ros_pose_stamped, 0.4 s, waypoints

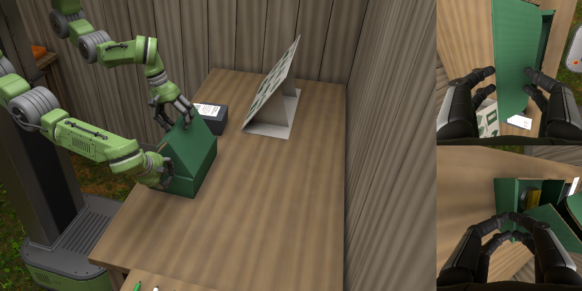R 554 -148 886, 7 62 -79, -3 79 61, 0, tips 19 -6 147, 18 6 147, -18 13 145, -18 -3 144. L 540 8 972, 34 0 -94, -94 1 -34, 49, tips 19 33 147, 18 -33 147, -18 -33 146, -18 34 147. Base. Camera 951 -879 1640, -23 75 -61, 95 30 0
right_pose: {position: {x: 0.5542, y: -0.1485, z: 0.8857}, orientation: {x: -0.003, y: 0.945, z: 0.326, w: 0.036}}
right_gripper: {position: 0.0000}
right_thumb: {thumb_x: 0.0186, thumb_y: -0.0063, thumb_z: 0.1467}
right_index: {index_x: 0.0184, index_y: 0.0060, index_z: 0.1472}
right_middle: {middle_x: -0.0184, middle_y: 0.0128, middle_z: 0.1454}
right_ring: {ring_x: -0.0184, ring_y: -0.0026, ring_z: 0.1444}
left_pose: {position: {x: 0.5400, y: 0.0083, z: 0.9721}, orientation: {x: -0.693, y: 0.700, z: -0.122, w: 0.121}}
left_gripper: {position: 0.0492}
left_thumb: {thumb_x: 0.0186, thumb_y: 0.0327, thumb_z: 0.1468}
left_index: {index_x: 0.0184, index_y: -0.0325, index_z: 0.1467}
left_middle: {middle_x: -0.0184, middle_y: -0.0329, middle_z: 0.1462}
left_ring: {ring_x: -0.0184, ring_y: 0.0344, ring_z: 0.1466}
base: {forward: 0.0000, left: 0.0000, turn_left: 0.000}

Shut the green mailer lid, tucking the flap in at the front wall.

right_pose: {position: {x: 0.5590, y: -0.1406, z: 0.8825}, orientation: {x: 0.003, y: 0.935, z: 0.355, w: 0.001}}
right_thumb: {thumb_x: 0.0186, thumb_y: -0.0030, thumb_z: 0.1449}
right_index: {index_x: 0.0184, index_y: 0.0001, index_z: 0.1445}
right_middle: {middle_x: -0.0184, middle_y: 0.0129, middle_z: 0.1454}
right_ring: {ring_x: -0.0184, ring_y: -0.0022, ring_z: 0.1447}
left_pose: {position: {x: 0.5408, y: 0.0080, z: 0.9711}, orientation: {x: -0.694, y: 0.699, z: -0.123, w: 0.121}}
left_gripper: {position: 0.0490}
left_thumb: {thumb_x: 0.0186, thumb_y: 0.0327, thumb_z: 0.1469}
left_index: {index_x: 0.0184, index_y: -0.0327, index_z: 0.1469}
left_middle: {middle_x: -0.0184, middle_y: -0.0330, middle_z: 0.1461}
left_ring: {ring_x: -0.0184, ring_y: 0.0339, ring_z: 0.1460}
base: {forward: -0.0001, left: 0.0000, turn_left: 0.000}
